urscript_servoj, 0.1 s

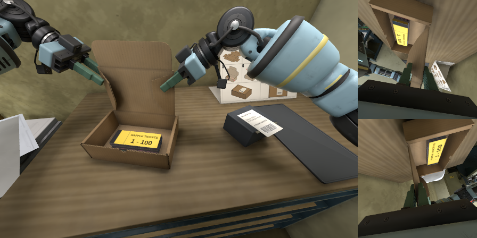R joints 129 24 -71 83 -70 65 -23, 588 31 187, 9 76 -64, -99 13 1, 7. L joints 137 41 -82 61 -42 92 -67, 610 218 205, -9 -75 -65, 99 -13 1, 28. Torso joints 284. Base. Head -1 40. Camera 236 -2 354, 77 -1 -64, -2 -100 0
servoj([2.2449, 0.4136, -1.2352, 1.4453, -1.2143, 1.1299, -0.4026]) # right
rq_move(239) # right
servoj([2.3974, 0.7226, -1.4364, 1.0714, -0.7267, 1.6069, -1.1778]) # left
rq_move(190) # left
set_torso([0.284])
set_base([0.000, 0.000, 0.0000])
set_head([-0.0174, 0.6953])

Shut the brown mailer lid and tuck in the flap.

servoj([2.2461, 0.4137, -1.2342, 1.4443, -1.2120, 1.1341, -0.4057]) # right
rq_move(255) # right
servoj([2.4783, 0.6838, -1.4836, 0.9133, -0.7315, 1.7223, -1.2284]) # left
rq_move(191) # left
set_base([0.000, 0.000, -0.0002])
set_head([-0.0177, 0.6933])
